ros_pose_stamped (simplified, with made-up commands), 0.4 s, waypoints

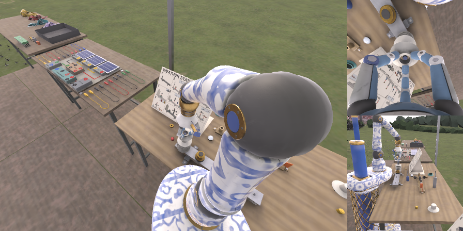R 350 -12 193, 0 0 -100, 40 92 0, 30, tips 0 -23 146, 19 12 146, -20 12 146. Base. Head -14 50. Camera 14 132 755, 62 -16 -77, -25 -97 0
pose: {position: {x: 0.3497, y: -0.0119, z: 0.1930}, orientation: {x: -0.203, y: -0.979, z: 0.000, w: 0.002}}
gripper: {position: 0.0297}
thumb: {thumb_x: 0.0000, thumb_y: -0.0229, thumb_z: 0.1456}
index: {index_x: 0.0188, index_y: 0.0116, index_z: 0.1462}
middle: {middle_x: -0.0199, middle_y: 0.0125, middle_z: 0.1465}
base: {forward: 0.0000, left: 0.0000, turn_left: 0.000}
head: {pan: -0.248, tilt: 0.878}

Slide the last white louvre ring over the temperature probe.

pose: {position: {x: 0.3489, y: -0.0116, z: 0.1693}, orientation: {x: -0.204, y: -0.979, z: 0.000, w: 0.002}}
gripper: {position: 0.0148}
thumb: {thumb_x: 0.0000, thumb_y: -0.0089, thumb_z: 0.1392}
index: {index_x: 0.0023, index_y: 0.0026, index_z: 0.1373}
middle: {middle_x: -0.0027, middle_y: 0.0017, middle_z: 0.1375}
base: {forward: -0.0001, left: 0.0000, turn_left: 0.000}
head: {pan: -0.245, tilt: 0.879}
